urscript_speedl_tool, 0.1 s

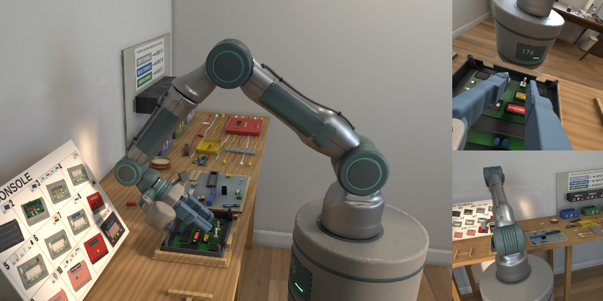R -31 610 1053, 80 59 -12, -15 0 -99, 35. Base. Camera 660, 1 35 94, 100 -4 0

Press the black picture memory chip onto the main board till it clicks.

speedl(in_tool([0.084, -0.058, -0.049, 0.00, 0.00, 0.00]), a=5)
rq_move(155)
set_base([0.000, 0.000, 0.00])
